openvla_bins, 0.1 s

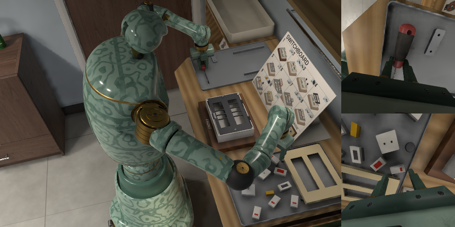R 405 151 1390, 12 66 74, -66 -51 56, 55. L 167 -241 1840, 12 66 74, 97 -22 4, 26. Base. Camera 1242, -11 -67 -74

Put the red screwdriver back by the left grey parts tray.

128 128 128 128 128 128 128 128 129 129 128 128 128 1 128 128 128
